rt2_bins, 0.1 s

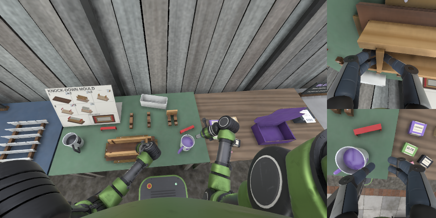R 387 -276 995, 23 -4 -97, 23 -97 9, 28, tips 0 -23 146, 12 22 146, -12 22 146. L 380 94 896, 43 -8 -90, 2 100 -8, 5, tips 0 10 144, 12 -12 146, -12 -13 146. Base. Camera 100 -5 1824, 51 -3 -86, -7 -100 0

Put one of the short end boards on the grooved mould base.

0 128 128 128 128 128 128 197 128 128 128 128 128 128 128 128 128 128 128 128 128 128 128 255 128 129 129 128 128 128 128 128 128 128 128 128
